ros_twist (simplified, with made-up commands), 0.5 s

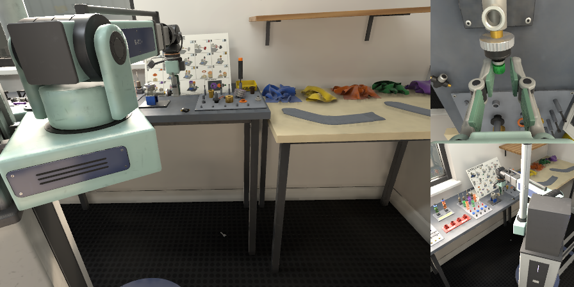R 384 477 902, 0 0 -100, 48 88 0, 20. Base. Camera 68 -543 1161, 39 81 -44, 89 -45 -5

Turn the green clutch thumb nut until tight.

twist: {linear: {x: -0.013, y: -0.023, z: -0.044}, angular: {x: 0.00, y: 0.00, z: 0.00}}
gripper: {position: 0.019}
cmd_vel: {linear: {x: 0.000, y: 0.000}, angular: {z: 0.000}}
